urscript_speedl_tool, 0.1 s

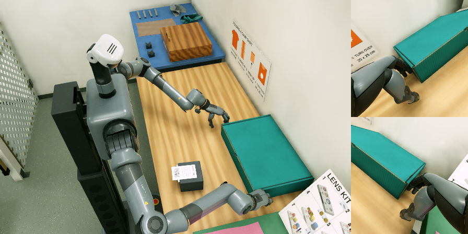R 278 1163 660, 3 97 23, 91 -13 40, 58, tips 16 10 124, 27 84 125, 6 84 125, -16 84 121. L 173 1161 1141, 13 97 -20, -99 13 -1, 57, tips 17 -10 124, 27 -84 125, 6 -84 125, -16 -84 121. Base. Camera 1214, -4 69 72, 100 6 0

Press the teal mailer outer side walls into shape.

speedl(in_tool([0.011, 0.002, 0.002, 0.00, 0.00, 0.00]), a=5) # right
rq_move(102) # right
set_thumb([0.000, 0.000, 0.000]) # right
set_index([0.000, 0.000, 0.000]) # right
set_middle([0.000, 0.000, 0.000]) # right
set_ring([0.000, 0.000, 0.000]) # right
speedl(in_tool([0.014, -0.009, 0.006, 0.00, 0.00, 0.00]), a=5) # left
rq_move(103) # left
set_thumb([0.000, 0.000, 0.000]) # left
set_index([0.000, 0.000, 0.000]) # left
set_middle([0.000, 0.000, 0.000]) # left
set_ring([0.000, 0.000, 0.000]) # left
set_base([0.000, 0.000, 0.00])
